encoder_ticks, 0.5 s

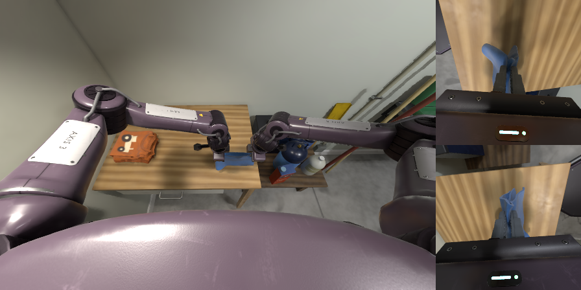R joints 77 46 -106 106 -57 -27 54, 464 -173 603, 26 4 -96, -97 1 -26, 8. L joints 83 11 -112 90 -61 -22 78, 466 -13 603, 26 -3 -96, 97 0 26, 8. Torso joints 940. Base. Head 0 58. Camera 120 -7 1236, 53 0 -85, 0 -100 0
2922,2569,847,3250,1395,1740,2665,8,2989,2171,769,3074,1353,1802,2932,8,940,0,0,2048,2048,2708

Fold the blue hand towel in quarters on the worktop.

2923,2580,846,3261,1397,1736,2667,5,2990,2166,770,3079,1347,1798,2939,5,940,1,1,2048,2048,2707
